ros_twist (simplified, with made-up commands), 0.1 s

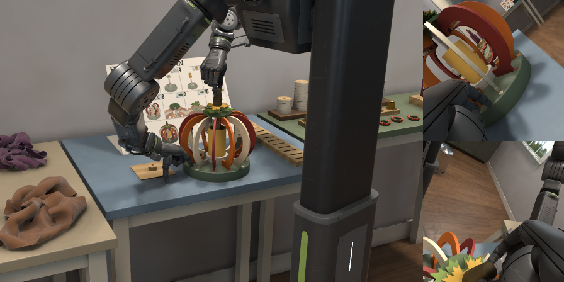R 352 -18 1048, -1 0 -100, -50 87 0, 13, tips 13 21 104, 12 57 105, 6 37 62, -8 34 55, -18 32 50. L 357 121 824, 0 -28 -96, 2 96 -28, 54, tips 13 5 104, 12 -87 104, 5 -36 62, -8 -33 56, -18 -33 50. Base. Camera -823 1020 1472, 71 -61 -35, -65 -76 1

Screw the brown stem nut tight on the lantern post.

right_twist: {linear: {x: 0.000, y: 0.000, z: 0.000}, angular: {x: 0.00, y: 0.00, z: 0.00}}
right_gripper: {position: 0.011}
right_thumb: {thumb_x: -0.003, thumb_y: -0.049, thumb_z: 0.000}
right_index: {index_x: 0.000, index_y: -0.017, index_z: 0.001}
right_middle: {middle_x: 0.000, middle_y: 0.000, middle_z: 0.000}
right_ring: {ring_x: 0.000, ring_y: 0.000, ring_z: 0.000}
right_little: {little_x: 0.000, little_y: 0.000, little_z: 0.000}
left_twist: {linear: {x: 0.000, y: 0.000, z: 0.000}, angular: {x: 0.00, y: 0.00, z: 0.00}}
left_gripper: {position: 0.038}
left_thumb: {thumb_x: 0.000, thumb_y: 0.000, thumb_z: 0.000}
left_index: {index_x: 0.000, index_y: 0.000, index_z: 0.000}
left_middle: {middle_x: 0.000, middle_y: 0.000, middle_z: 0.000}
left_ring: {ring_x: 0.000, ring_y: 0.000, ring_z: 0.000}
left_little: {little_x: 0.000, little_y: 0.000, little_z: 0.000}
cmd_vel: {linear: {x: 0.000, y: 0.000}, angular: {z: 0.00}}
